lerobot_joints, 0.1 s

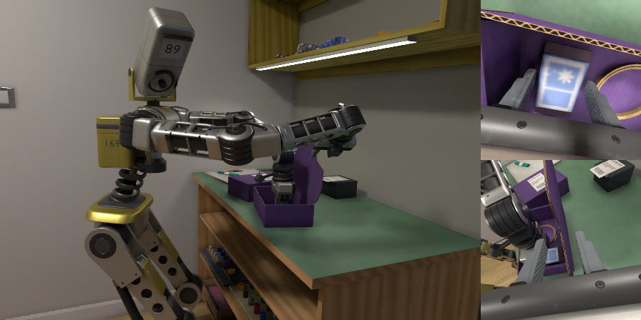R joints 85 26 -61 42 -55 93 -74, 583 -120 250, -10 84 -53, 99 11 -2, 40. L joints 92 1 -110 69 99 -72 72, 475 -36 20, 0 0 -100, -10 100 0, 67. Torso joints 360. Base. Camera 325 -1144 400, 1 99 -17, 100 0 2
{"right_j1.pos": 84.9, "right_j2.pos": 26.1, "right_j3.pos": -61.3, "right_j4.pos": 42.5, "right_j5.pos": -55.3, "right_j6.pos": 92.8, "right_j7.pos": -73.8, "right_grip.pos": 36, "left_j1.pos": 91.6, "left_j2.pos": 0.9, "left_j3.pos": -109.9, "left_j4.pos": 69.3, "left_j5.pos": 98.7, "left_j6.pos": -72.2, "left_j7.pos": 72.4, "left_grip.pos": 60, "t1.pos": 359.5, "forward.pos": 0.0, "left.pos": 0.0, "turn_left.pos": 0.0}

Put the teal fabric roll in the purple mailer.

{"right_j1.pos": 84.9, "right_j2.pos": 26.1, "right_j3.pos": -61.3, "right_j4.pos": 42.5, "right_j5.pos": -55.3, "right_j6.pos": 92.7, "right_j7.pos": -73.8, "right_grip.pos": 36, "left_j1.pos": 94.8, "left_j2.pos": 2.2, "left_j3.pos": -107.4, "left_j4.pos": 71.2, "left_j5.pos": 100.3, "left_j6.pos": -75.4, "left_j7.pos": 72.6, "left_grip.pos": 61, "t1.pos": 359.7, "forward.pos": 0.0, "left.pos": 0.0, "turn_left.pos": 0.0}
